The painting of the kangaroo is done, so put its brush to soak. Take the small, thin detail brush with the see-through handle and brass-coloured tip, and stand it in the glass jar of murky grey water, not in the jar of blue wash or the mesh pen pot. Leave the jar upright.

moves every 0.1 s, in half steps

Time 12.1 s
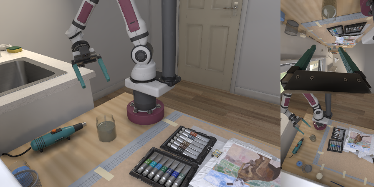C527 R458575422540557428588496547079

hold
hold
hold
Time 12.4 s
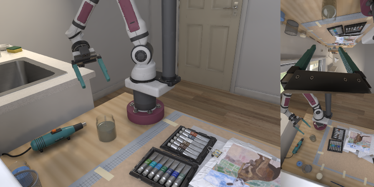C527 R458575422540557428588496547079

done
